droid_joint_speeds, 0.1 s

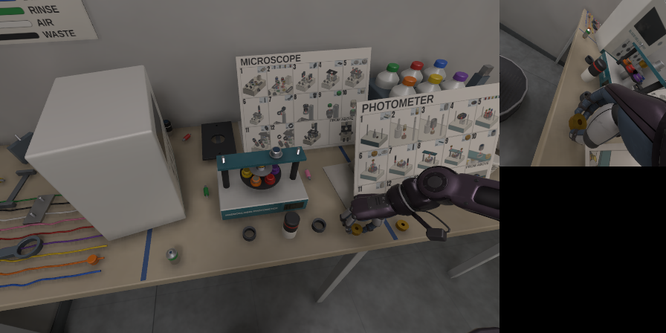R joints 83 91 -112 109 119 -43 -72, 341 -326 38, 0 -1 -100, 39 92 0, 21, tips 12 21 104, 21 54 105, 5 55 105, -8 36 47, -18 35 42. Torso joints 644. Base. Head -12 48. Camera 127 -20 563, 66 -14 -74, -21 -98 0

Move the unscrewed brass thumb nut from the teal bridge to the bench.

[-0.15, -0.10, -0.09, -0.13, 0.15, 0.19, -0.24, 0.93, -0.003, 0.011, -0.005, 0.000, 0.000, 0.000, 0.000, 0.000, 0.000, 0.000, 0.000, 0.000, 0.000, 0.000, 0.000, 0.000, 0.000, 0.000, 0.00, 0.00, 0.00]
